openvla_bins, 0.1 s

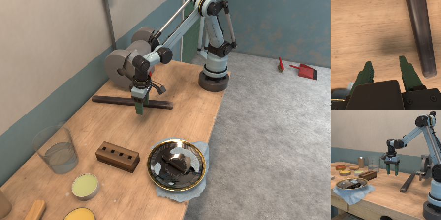R -97 -15 935, -5 69 72, 30 -68 67, 53. Camera 713, -1 -73 -68

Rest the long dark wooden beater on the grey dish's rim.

123 120 139 134 117 133 145
